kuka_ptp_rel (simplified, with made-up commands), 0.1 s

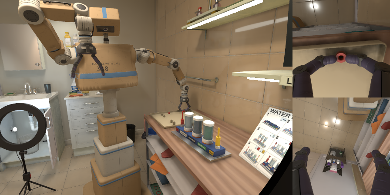R joints 134 28 -95 120 -83 41 93, 293 -186 1235, 0 0 -100, 0 100 0, 126, tips 0 -74 146, 0 74 147. L joints 40 80 -138 54 10 27 -4, 52 716 809, 1 0 -100, 28 96 0, 15, tips 0 16 129, 0 -16 130. Torso joints 623. Base. Camera 1134 -348 1286, -84 50 -22, 51 86 -2

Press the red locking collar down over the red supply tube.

L: PTP_REL {A1 3.92, A2 2.01, A3 -0.49, A4 2.31, A5 -3.69, A6 -0.39, A7 -3.23}
L: GRIP(0.8)
